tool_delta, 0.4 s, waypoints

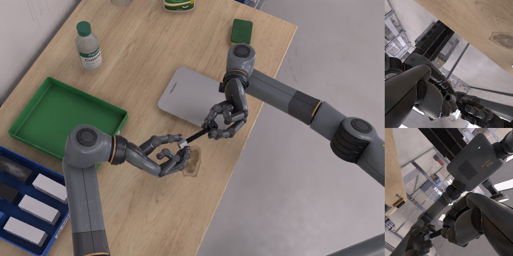R 118 974 483, -77 -13 -63, 63 1 -78, 7, tips 18 37 123, 25 61 124, 6 60 123, -14 43 57. L 46 970 435, 83 0 56, -48 -50 72, 13, tips 16 -33 123, 25 -62 125, 6 -62 124, -14 -43 56. Camera 1223, 7 89 44, 100 -8 0

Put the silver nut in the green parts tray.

R497499499487511397494t502524490i499486495m499491496r500500500 L500499498500499414487t503485495i499508497m500509496r500501501
